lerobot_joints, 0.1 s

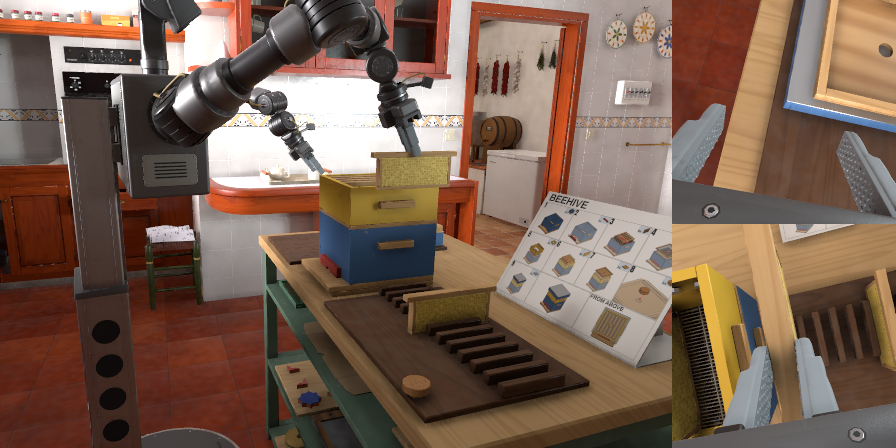R joints 136 48 -121 109 -74 6 -25, 564 -378 377, 42 -6 -91, -13 -99 0, 19. L joints 111 47 -117 110 -51 -21 -38, 632 299 251, 61 -9 -79, -13 -99 1, 86. Torso joints 825. Base. Camera -128 -1323 470, 45 86 -23, 89 -46 1
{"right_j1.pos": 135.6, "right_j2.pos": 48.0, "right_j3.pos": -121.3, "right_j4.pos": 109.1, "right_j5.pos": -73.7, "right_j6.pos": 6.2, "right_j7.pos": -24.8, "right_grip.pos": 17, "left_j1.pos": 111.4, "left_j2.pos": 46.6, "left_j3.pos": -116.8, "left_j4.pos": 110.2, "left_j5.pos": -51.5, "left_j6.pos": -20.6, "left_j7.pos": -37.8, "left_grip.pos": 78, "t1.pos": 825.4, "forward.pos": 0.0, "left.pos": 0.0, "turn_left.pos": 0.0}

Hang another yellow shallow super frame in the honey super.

{"right_j1.pos": 135.1, "right_j2.pos": 40.6, "right_j3.pos": -119.4, "right_j4.pos": 109.2, "right_j5.pos": -73.1, "right_j6.pos": 8.0, "right_j7.pos": -17.3, "right_grip.pos": 0, "left_j1.pos": 111.2, "left_j2.pos": 46.6, "left_j3.pos": -116.8, "left_j4.pos": 110.0, "left_j5.pos": -51.3, "left_j6.pos": -20.7, "left_j7.pos": -37.9, "left_grip.pos": 78, "t1.pos": 826.2, "forward.pos": 0.0, "left.pos": 0.0, "turn_left.pos": 0.0}
